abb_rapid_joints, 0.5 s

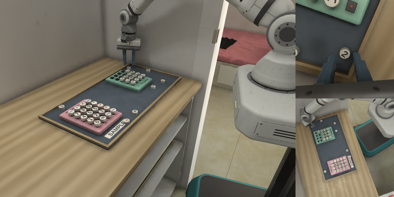R joints 24 61 73 1 47 54, 659 -261 41, -1 1 -100, 98 19 -1, 30. Torso joints 540. Base. Camera 278 765 482, 22 -83 -51, -96 -28 4
MoveAbsJ [24.5,61.0,73.3,0.8,46.6,53.9], vmax, fine, tool0;
g_MoveTo 30.4;
Set_torso [540.0];
Set_base [0.0,0.0,0.0];

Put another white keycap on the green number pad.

MoveAbsJ [24.5,61.8,72.8,0.7,46.3,52.5], vmax, fine, tool0;
Set_base [0.1,0.0,0.0];
